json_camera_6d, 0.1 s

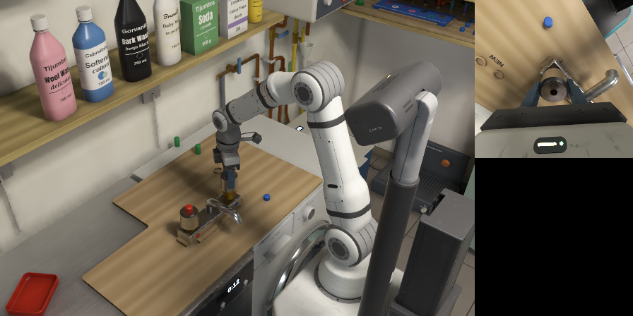R -26 64 1603, 1 80 60, 22 59 -78, 53. Base. Camera 1147, 0 -80 -61
{"arm": {"position": [-0.026, 0.064, 1.603], "rotation": [0.974, -0.142, 0.174, 0.225, 0.585, -0.779], "gripper": 0.053}, "base": [0.000, 0.000, 0.000]}

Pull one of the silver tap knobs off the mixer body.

{"arm": {"position": [-0.025, 0.057, 1.600], "rotation": [0.959, 0.166, -0.230, -0.284, 0.583, -0.761], "gripper": 0.043}, "base": [0.000, 0.000, 0.000]}
